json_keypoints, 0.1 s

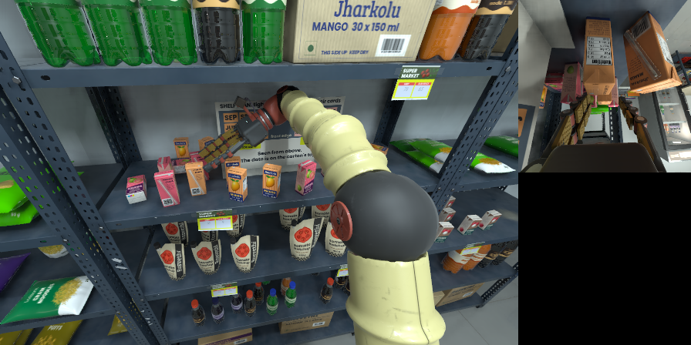R 613 224 108, -10 84 -53, -99 -12 0, 58. Base. Head -10 32. Camera 67 176 400, 83 -15 -53, -17 -98 0
{"arm": {"points": [624.6, 123.2, 171.5, 651.4, 228.9, 107.9, 573.7, 219.5, 107.8]}, "base": [0.0, 0.0, 0.000], "head": [-0.174, 0.559]}

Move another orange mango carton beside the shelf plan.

{"arm": {"points": [622.4, 139.6, 166.6, 649.2, 242.8, 99.0, 571.4, 233.5, 99.2]}, "base": [-0.2, 0.0, 0.000], "head": [-0.176, 0.561]}
